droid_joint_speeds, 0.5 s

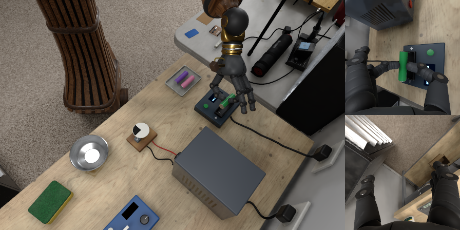R joints 54 0 62 0 -115 -90, 701 -236 153, 0 0 -100, 0 100 0, 126, tips 0 -75 145, 23 74 147, 0 74 147, -23 74 147. L joints 3 61 75 75 -45 17, 598 649 81, 68 -2 -73, -59 -60 -54, 12, tips 0 17 129, 23 -78 145, 0 -13 131, -23 -77 146. Torso joints 846. Camera 973 423 706, -47 7 -88, 6 100 6

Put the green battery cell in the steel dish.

[0.01, 0.00, -0.03, 0.00, 0.01, 0.00, 0.00, 0.000, 0.000, 0.000, 0.000, 0.000, 0.000, 0.000, 0.000, 0.000, 0.000, 0.000, 0.000, -0.16, 0.08, 0.27, -0.14, 0.02, 0.36, 1.00, 0.000, 0.000, 0.000, 0.000, 0.000, 0.000, 0.000, 0.000, 0.000, 0.000, 0.000, 0.000, 0.000]
